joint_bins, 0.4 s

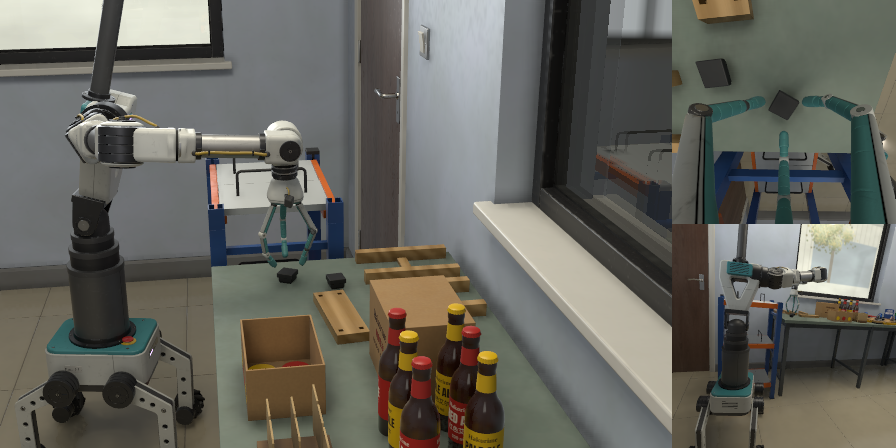R joints 133 65 -123 82 -78 86 32, 606 -427 818, 0 0 -100, -95 31 0, 61, tips 0 -38 200, 32 18 200, -32 18 200. Torso joints 172. Base. Camera 810 -2407 1620, -4 94 -34, 100 4 -1

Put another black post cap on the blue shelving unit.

120 130 128 130 125 118 129 89 128 128 128 128 128 128 128 128 128 128 128 128 128
